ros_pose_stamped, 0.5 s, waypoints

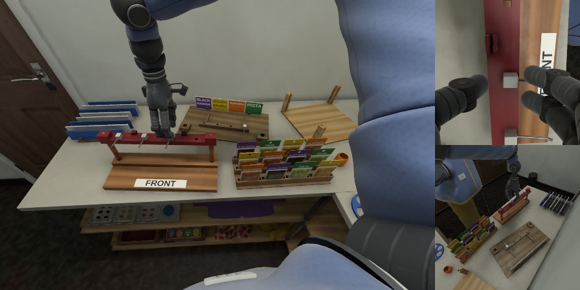R 629 -18 215, -6 -1 -100, -91 41 5, 36, tips 0 -32 177, 15 26 178, -15 27 178. Base. Camera 132 -29 635, 64 -21 -74, -32 -95 0
pose: {position: {x: 0.6286, y: -0.0178, z: 0.2148}, orientation: {x: 0.544, y: -0.839, z: -0.011, w: 0.027}}
gripper: {position: 0.0360}
thumb: {thumb_x: 0.0000, thumb_y: -0.0320, thumb_z: 0.1773}
index: {index_x: 0.0152, index_y: 0.0264, index_z: 0.1779}
middle: {middle_x: -0.0152, middle_y: 0.0266, middle_z: 0.1777}
base: {forward: 0.0000, left: 0.0000, turn_left: 0.000}

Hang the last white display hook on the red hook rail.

pose: {position: {x: 0.6720, y: -0.1700, z: 0.1959}, orientation: {x: 0.529, y: -0.848, z: -0.007, w: 0.016}}
gripper: {position: 0.0315}
thumb: {thumb_x: 0.0000, thumb_y: -0.0282, thumb_z: 0.1761}
index: {index_x: 0.0152, index_y: 0.0268, index_z: 0.1781}
middle: {middle_x: -0.0152, middle_y: 0.0269, middle_z: 0.1776}
base: {forward: -0.0001, left: 0.0000, turn_left: 0.000}
